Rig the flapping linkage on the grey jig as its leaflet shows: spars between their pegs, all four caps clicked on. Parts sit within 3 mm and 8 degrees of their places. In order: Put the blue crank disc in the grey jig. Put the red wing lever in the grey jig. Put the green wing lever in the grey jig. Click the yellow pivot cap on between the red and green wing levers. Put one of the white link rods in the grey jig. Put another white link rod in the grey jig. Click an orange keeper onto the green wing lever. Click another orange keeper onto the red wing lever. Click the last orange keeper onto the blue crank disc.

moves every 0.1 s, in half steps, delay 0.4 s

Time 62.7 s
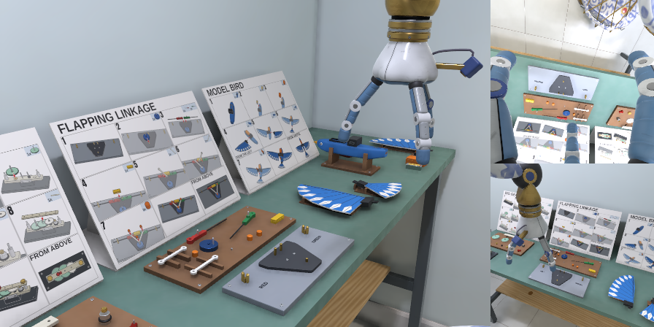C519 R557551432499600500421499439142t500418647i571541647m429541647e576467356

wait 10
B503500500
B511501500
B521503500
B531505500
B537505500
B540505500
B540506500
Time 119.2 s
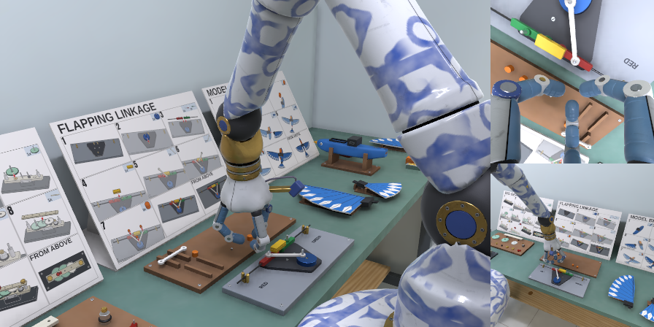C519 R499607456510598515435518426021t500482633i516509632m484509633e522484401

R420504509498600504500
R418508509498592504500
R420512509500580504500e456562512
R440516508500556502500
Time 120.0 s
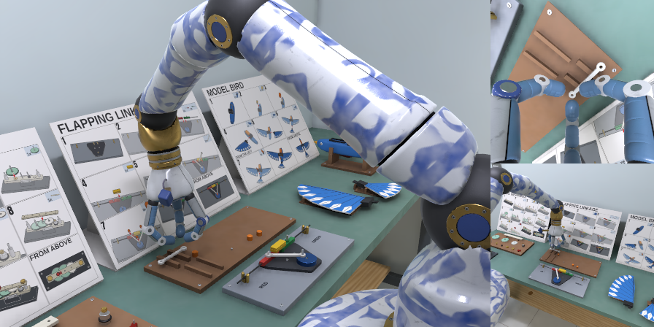C519 R466608459514599492414516548021t500482633i516509632m484509633e498506404

hold
R502500502
hold
hold
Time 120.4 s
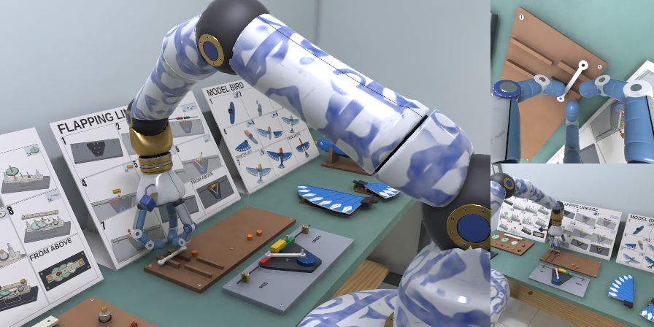C519 R463611459513599491418516556021t500482633i516509632m484509633e495511405

R502500502
hold
hold
hold
R500512498
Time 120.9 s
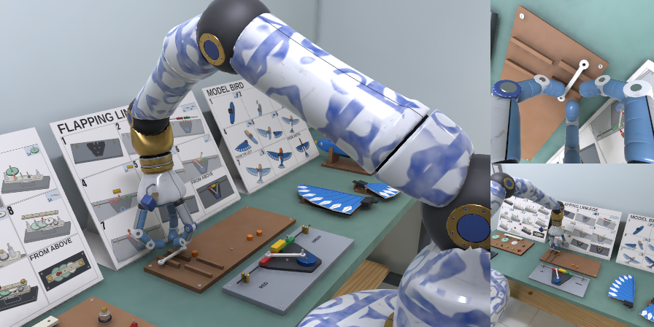C519 R463611459513599491418516555021t500482633i516509632m484509633e495511405

R500524498
R500528498
R500522498
R500512500502500500500
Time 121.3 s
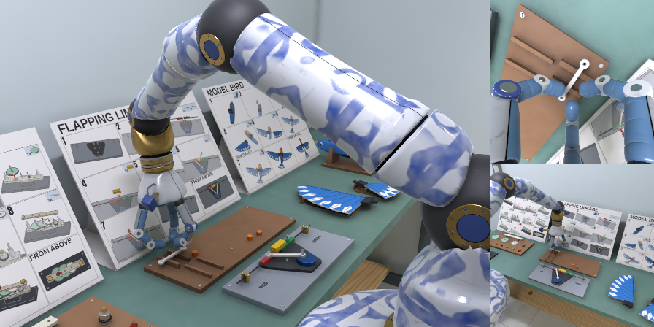C519 R463611459512599491418516555021t500482633i516509632m484509633e495511406

R500504500
hold
Ri501501501m499501501
Rt500503500i498499501m502500501
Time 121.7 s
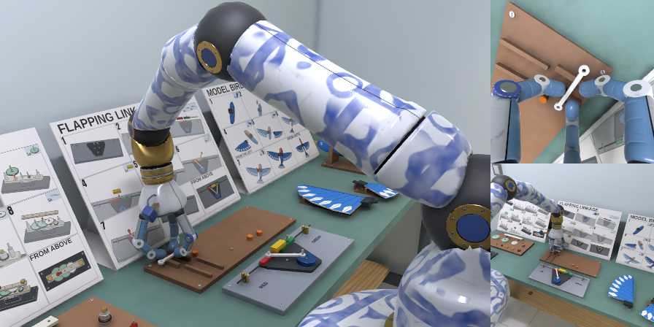C519 R463616459513599491418516555020t500482633i516509632m484508632e494513406

Rt500505500i497498501m504498501
Rt500505500i496498501
Rt500504500i496498500m504498500
Rt500504500i496498500m504498500
Rt500501499i498499499m502499499
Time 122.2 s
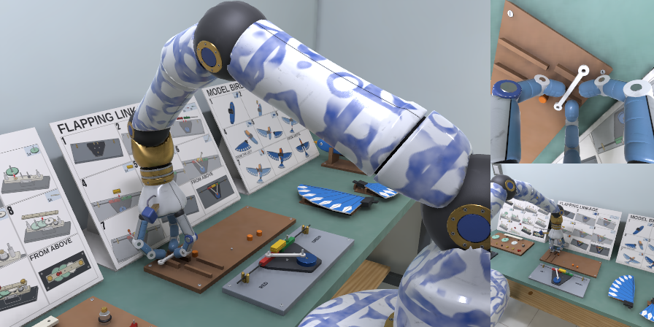C519 R463616459512599492418515556020t500482633i515509632m485508632e494513406

Rt500502498i498499498m503499498
Ri498498498m503498498
R500500500t500502499m502498499
R500490500500502500500t500502500i499498500m501498500
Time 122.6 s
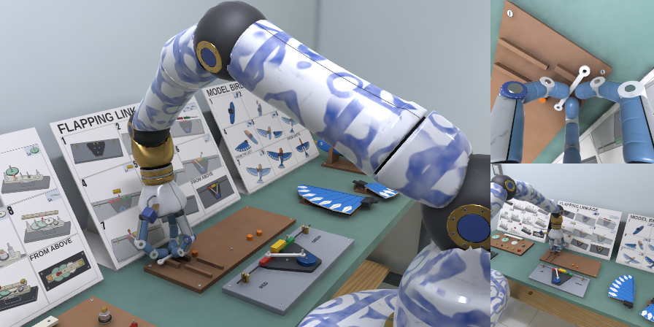C519 R463616459512599492418515556009t500488633i511506632m489506632e494513406

R504478500500506500500
R520468501500518500500
R540464505500536500500i499499499m501498499
R570464507498566500500
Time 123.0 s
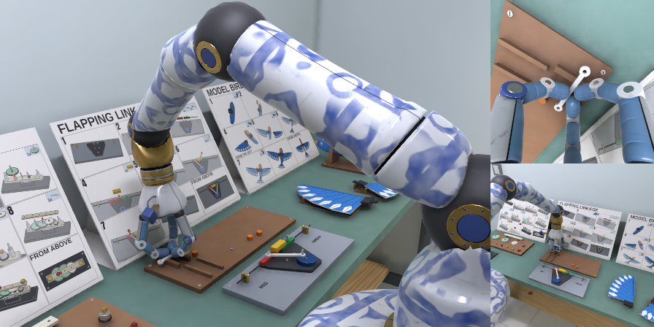C519 R463616459513599492418515555006t500488632i509506631m492506631e494513406

R596468508498594500500
R606478508498608500500
R602486506500610500500e530462497
R596492506500610498500
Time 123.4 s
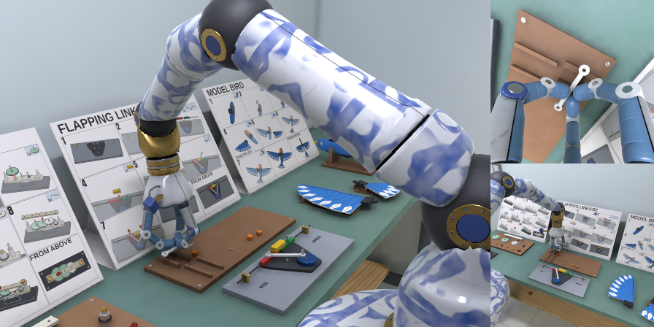C519 R467611459511599490426515566005t500488633i508505631m492505631e497509405

R594494505498612498500
R598496504498612500500
R600498504500610500500
R604504504500602498500e524486505
